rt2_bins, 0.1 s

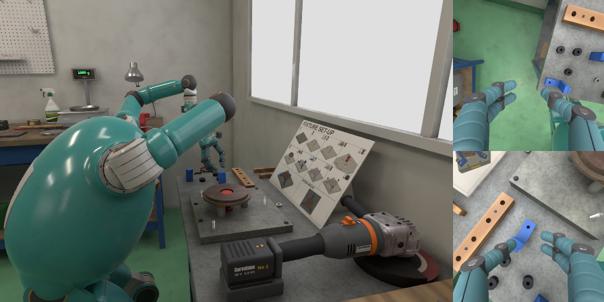R 435 112 92, 22 -35 -91, -87 -49 -2, 39, tips 0 -28 145, 12 27 146, -12 28 147. L 399 357 186, 0 -1 -100, -1 -100 1, 39, tips 0 29 146, 12 -27 147, -12 -28 147. Base. Camera 43 -924 455, 37 89 -26, 92 -39 -1

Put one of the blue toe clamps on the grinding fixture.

0 132 126 125 147 134 100 177 128 128 128 128 128 128 128 128 128 128 128 128 128 128 128 176 128 128 128 128 128 128 128 128 128 128 128 128
